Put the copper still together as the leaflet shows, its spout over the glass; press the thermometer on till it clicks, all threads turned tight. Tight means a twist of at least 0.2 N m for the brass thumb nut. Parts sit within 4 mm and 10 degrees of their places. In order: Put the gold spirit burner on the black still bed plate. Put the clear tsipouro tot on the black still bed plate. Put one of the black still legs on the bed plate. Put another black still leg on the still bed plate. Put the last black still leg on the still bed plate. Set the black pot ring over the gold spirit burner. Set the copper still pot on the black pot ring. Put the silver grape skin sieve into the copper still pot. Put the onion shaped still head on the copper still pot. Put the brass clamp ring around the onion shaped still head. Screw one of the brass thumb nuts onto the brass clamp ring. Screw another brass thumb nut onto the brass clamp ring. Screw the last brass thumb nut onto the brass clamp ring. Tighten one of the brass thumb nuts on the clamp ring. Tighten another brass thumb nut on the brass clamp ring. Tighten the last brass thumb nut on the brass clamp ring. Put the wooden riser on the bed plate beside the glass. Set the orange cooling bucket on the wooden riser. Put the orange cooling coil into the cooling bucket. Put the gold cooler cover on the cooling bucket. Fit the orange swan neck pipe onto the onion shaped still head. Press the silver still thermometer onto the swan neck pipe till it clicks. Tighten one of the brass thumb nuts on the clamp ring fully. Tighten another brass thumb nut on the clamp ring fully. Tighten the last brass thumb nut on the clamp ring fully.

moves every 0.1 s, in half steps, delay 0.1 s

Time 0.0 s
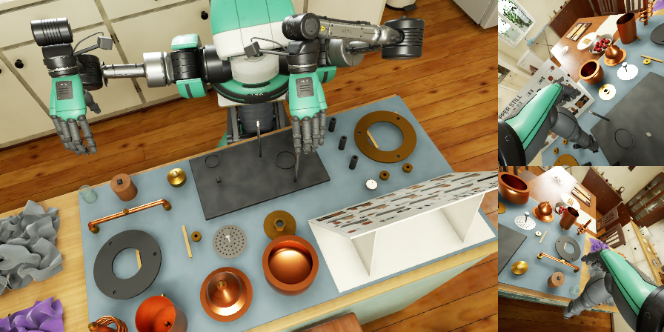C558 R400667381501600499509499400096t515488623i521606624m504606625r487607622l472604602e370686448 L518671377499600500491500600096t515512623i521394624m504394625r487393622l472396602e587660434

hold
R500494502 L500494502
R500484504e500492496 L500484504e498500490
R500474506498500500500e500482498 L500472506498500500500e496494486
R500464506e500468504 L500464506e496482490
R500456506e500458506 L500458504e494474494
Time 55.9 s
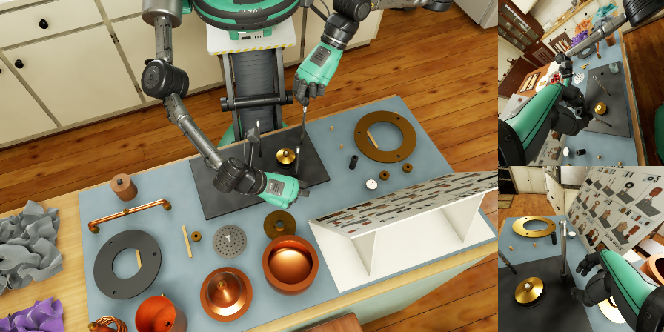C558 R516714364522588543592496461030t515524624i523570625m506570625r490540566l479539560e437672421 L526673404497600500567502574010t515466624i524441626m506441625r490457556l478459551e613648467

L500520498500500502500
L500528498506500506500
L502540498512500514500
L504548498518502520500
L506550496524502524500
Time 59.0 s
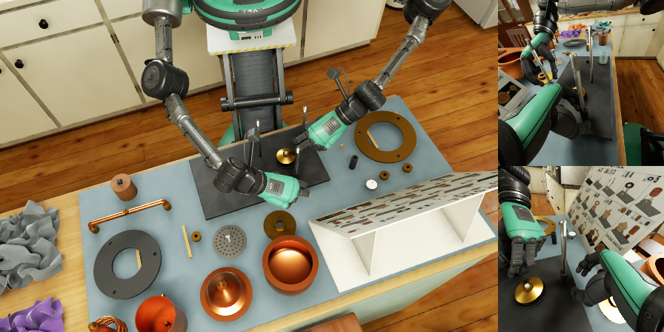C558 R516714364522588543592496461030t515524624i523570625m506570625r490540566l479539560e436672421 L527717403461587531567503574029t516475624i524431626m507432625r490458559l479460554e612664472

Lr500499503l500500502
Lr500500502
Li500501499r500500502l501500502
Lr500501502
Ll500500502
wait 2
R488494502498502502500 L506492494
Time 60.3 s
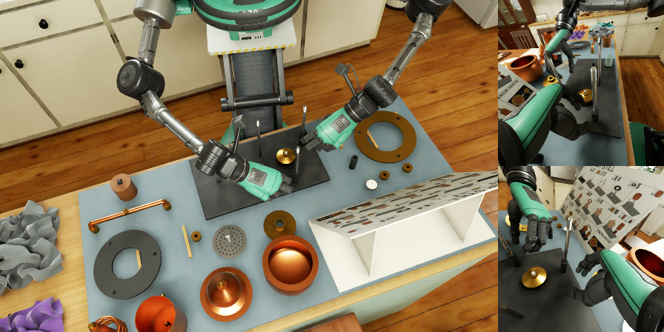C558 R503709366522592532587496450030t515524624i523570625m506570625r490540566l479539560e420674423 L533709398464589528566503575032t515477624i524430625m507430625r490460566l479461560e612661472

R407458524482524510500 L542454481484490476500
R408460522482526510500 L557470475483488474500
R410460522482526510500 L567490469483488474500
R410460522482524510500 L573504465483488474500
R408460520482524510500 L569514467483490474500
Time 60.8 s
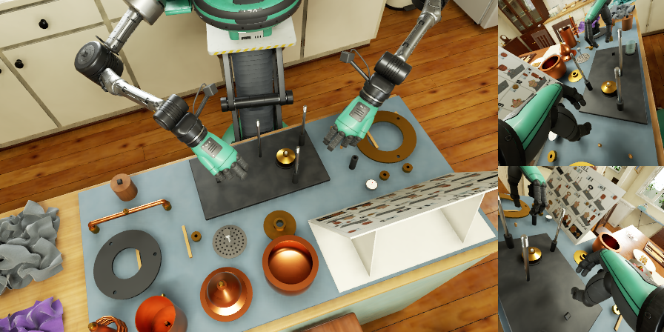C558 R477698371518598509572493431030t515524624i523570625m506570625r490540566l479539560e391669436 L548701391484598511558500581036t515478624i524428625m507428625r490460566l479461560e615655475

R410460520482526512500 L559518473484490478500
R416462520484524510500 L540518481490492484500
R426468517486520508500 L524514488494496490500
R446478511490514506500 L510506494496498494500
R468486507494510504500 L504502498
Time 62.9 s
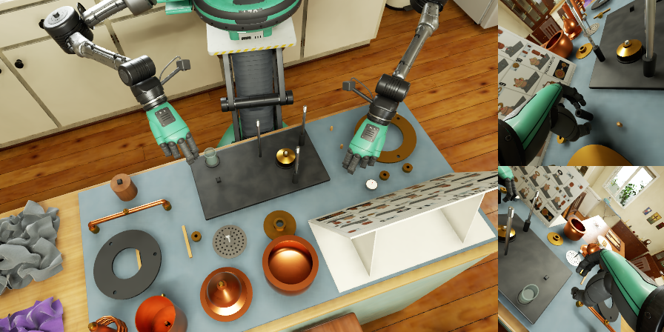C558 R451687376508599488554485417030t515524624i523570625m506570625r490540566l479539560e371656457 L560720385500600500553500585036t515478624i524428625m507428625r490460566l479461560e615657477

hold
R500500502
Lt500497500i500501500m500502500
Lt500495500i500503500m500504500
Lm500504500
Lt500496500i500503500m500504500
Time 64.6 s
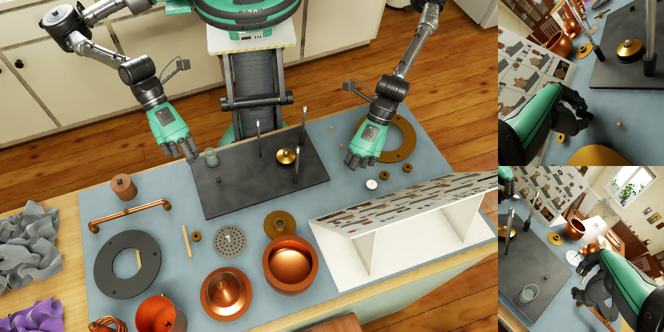C558 R451687376508599487554485417030t515524624i523570625m506570625r490540566l479539560e371655457 L560720385500600500553500585013t515468625i524440625m507441626r490460566l479461560e615657477

Lt500493499i499501500m500505499l500499499
Lt501491498i499502498m499506498r500500497l500500497
hold
Lt500492498i500503499r500500497l501500497
Lt500491498i500504499m500505498r500500497l501499497
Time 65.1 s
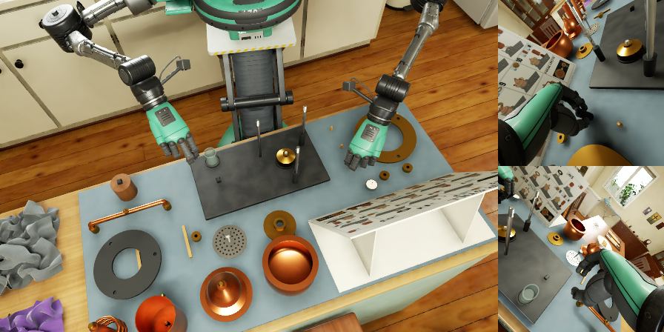C558 R451687376508599487554485417030t515524624i523570625m506570625r490540566l479539560e371655457 L560720385500600500553500585011t515467624i523440625m506442625r490460563l479461557e615657477

hold
Lr500500497l500500498
Lr500500497l500500498
hold
L500492502
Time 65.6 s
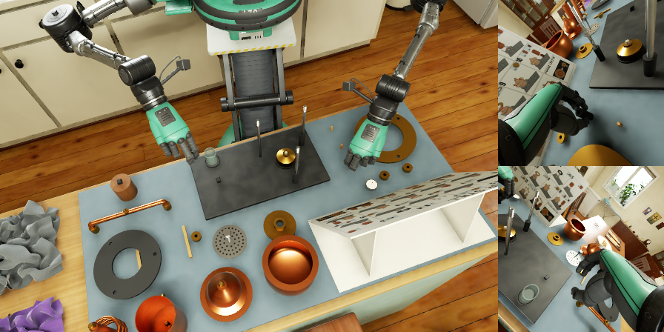C558 R451687376508599487554485417030t515524624i523570625m506570625r490540566l479539560e371655457 L560720385500600500553500585011t515467624i524440625m506442625r491460559l479460553e615657477

L498480502i499504499r499499498l500499498
L488460502500502500500
L476444504500504500500
L458428505500508500500t500490497r500499499l500499499
L442420509500512500500t500489496i499505498m500506497r500498499
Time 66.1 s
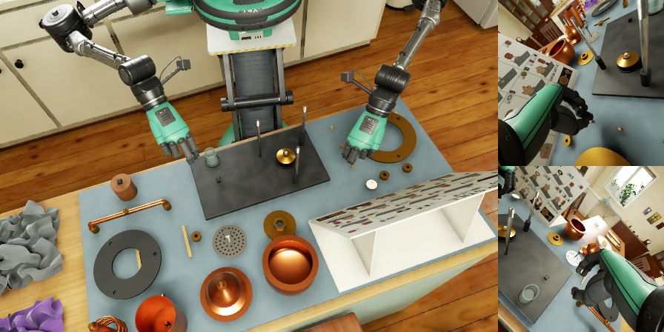C558 R451687376508599487554485417030t515524624i523570625m506570625r490540566l479539560e371655457 L557710385500600500555500583011t515467625i524440625m506442625r490459557l478459551e615655476

L432416511500512500500t500488496m500507497
L428416511502512500500
L428416511502514500500
L428414511500514500500
L428416513500512500500e475482447
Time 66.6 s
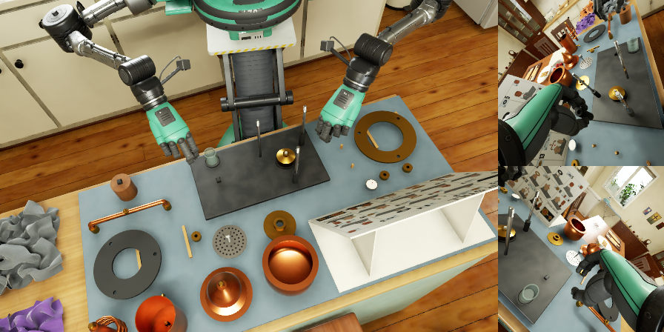C558 R451687376508599487554485417030t515524624i523570625m506570625r490540566l479539560e371655457 L538687388500600500565500576010t515466624i524440625m507442625r490457556l478459551e612653467

L428418513500512500500e473476445
L422430512500514502500
L416448512500514502500
L406468512500512500500
L402488514500512500500
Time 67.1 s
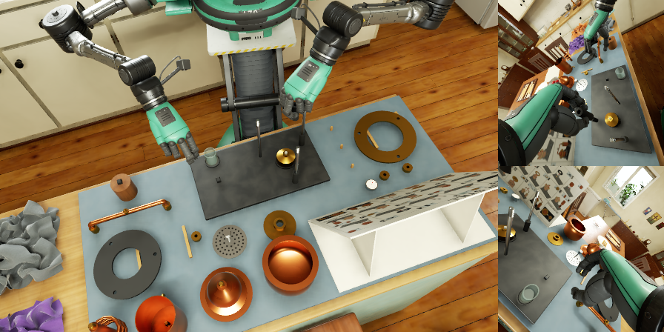C558 R451687376508599487554485417030t515524624i523570625m506570625r490540566l479539560e371655457 L516669391500600500574500568010t515466624i524440625m507442625r490457556l478459551e603649451

L408500512500512500500
L424508510500510500500
L450512509
L476512506498502502500e488500492
L492508502e500498500
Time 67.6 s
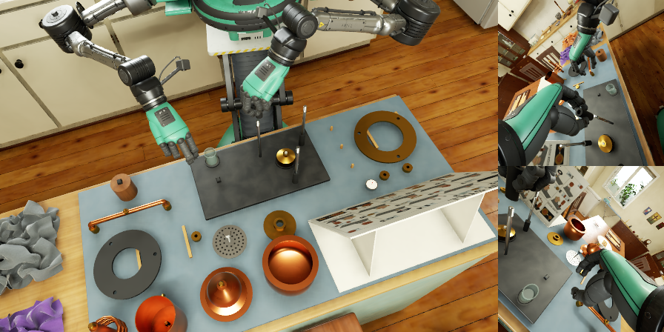C558 R451687376508599487554485417030t515524624i523570625m506570625r490540566l479539560e371655457 L496670394500600500579500561010t515466624i524440625m507442625r490457556l478459551e590649439

hold
hold
hold
hold
L502502500502500502500
L502506500
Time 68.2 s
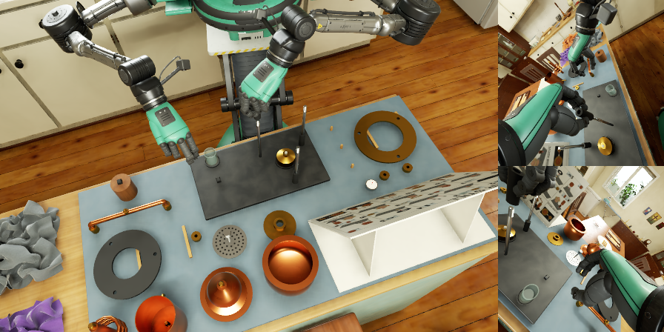C558 R451687376508599487554485417030t515524624i523570625m506570625r490540566l479539560e371655457 L495671394499600500579501561010t515466624i524440625m507442625r490457556l478459551e590648439

L502512500500500504500
L502516500
L500516500
L500518502502500500500
L500530500508500506500
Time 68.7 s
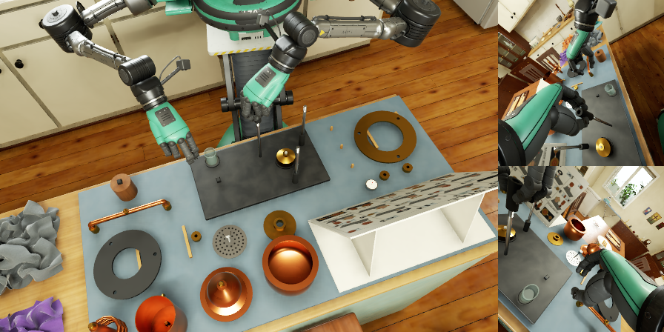C558 R451687376508599487554485417030t515524624i523570625m506570625r490540566l479539560e371655457 L496675394497600500579502561010t515466624i524440625m507442625r490457556l478459551e591651440

L502540498514500510500
L504546496520500516500
L506550494526500521500
L504554494530502523500
L504554494530502523500
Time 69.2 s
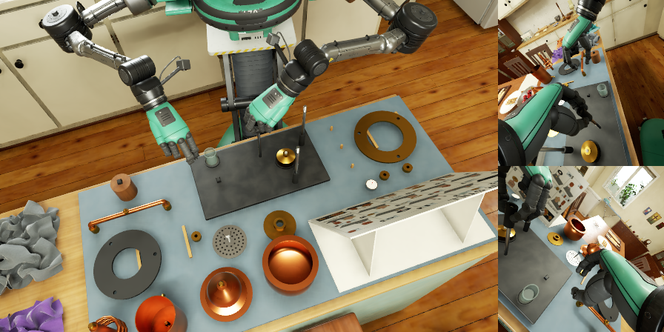C558 R451687376508599487554485417030t515524624i523570625m506570625r490540566l479539560e371655457 L496687394484597518579502561010t515466624i524440625m507442625r490457556l478459551e593659443

L502554496528500523500
L502556496524500518500
L502558498516500512500e496526510
L500560500
L500562500
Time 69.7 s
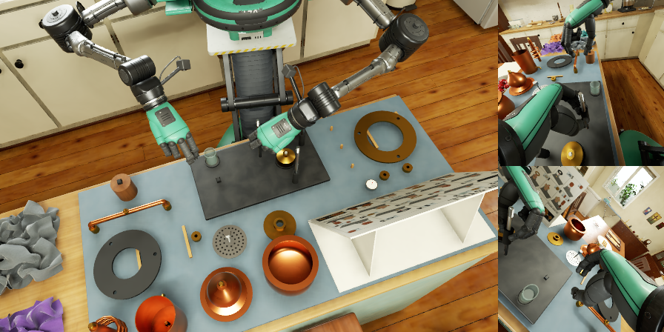C558 R451687376508599487554485417030t515524624i523570625m506570625r490540566l479539560e371655457 L496702393469587537579502561011t513466624i524440625m507442625r490457556l478459551e592669446

L500562500500500500500
L500548500
L500536500t503488496i499505499m499508496
L500522500
L500512500
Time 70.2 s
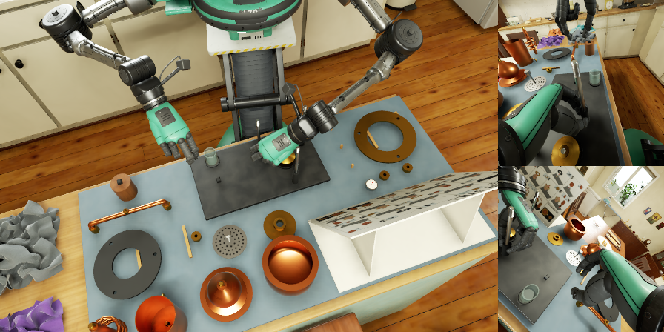C558 R451687376508599487554485417030t515524624i523570625m506570625r490540566l479539560e371655457 L496716393469587537579502561011t514466624i524440625m506442625r490457556l478459551e591674448

hold
hold
L500504500
L500506500
L498506500
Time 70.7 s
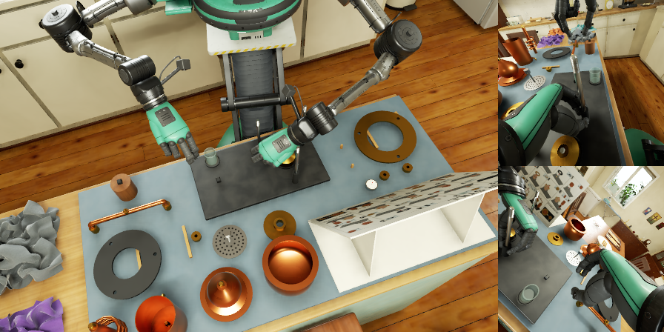C558 R451687376508599487554485417030t515524624i523570625m506570625r490540566l479539560e371655457 L496717393469588537579502561010t515467624i524440625m506443625r490457556l478459551e590675448

L498508500
hold
Lt501487496m500505498
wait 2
Lt500493498i499503499m500503499
Lt500501500i500501500m499500500
Li500499500m500499500
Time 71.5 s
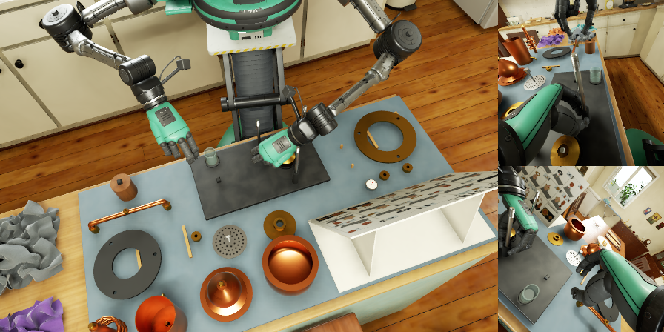C558 R451687376508599487554485417030t515524624i523570625m506570625r490540566l479539560e371655457 L496718393469588537579502561010t515467624i524440626m506444624r490457556l478459551e590675448

L498504502t500501500i500498500m500498500
Lt500502500i500497500m500497500
Lt500502500i500497500m500496500
Lt500508500i500493500m500490501r500500503l500501503
Lt500506500r500501504
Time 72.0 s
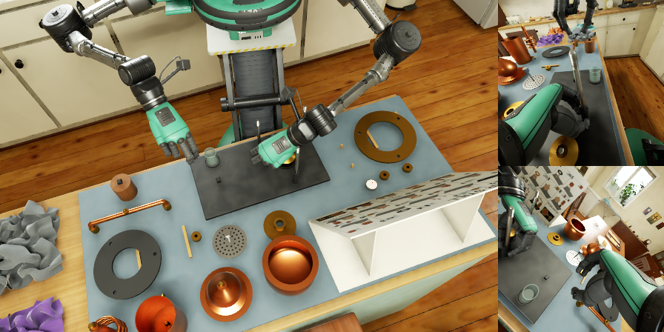C558 R451687376508599487554485417030t515524624i523570625m506570625r490540566l479539560e371655457 L496718393469587537579502561017t515470624i524437626m506441624r490457556l478459551e590676448

Lm500493501r500502507l501502506
Lt500501500l500501504
Lr500499503l500500502
Lr500500502l500500502
Lr500500502
